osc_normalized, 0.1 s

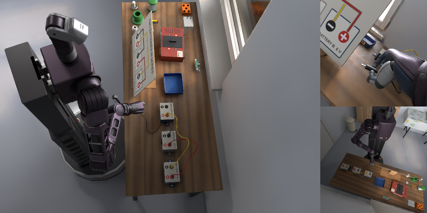R 291 -86 48, 23 17 -96, 96 -16 21, 2, tips 16 27 90, 16 45 92, 6 37 53, -8 35 47, -18 34 43. Base. Camera 57 -622 1503, 22 31 -92, 90 -43 7

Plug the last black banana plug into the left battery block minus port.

[0.053, -0.022, 0.032, -0.145, -0.034, 0.070, 0.99, 0.000, 0.000, 0.000, 0.000, 0.000, 0.000, 0.000, 0.000, 0.000, 0.000, 0.000, 0.000, 0.000, 0.000, 0.000, 0.000, 0.000, 0.000]
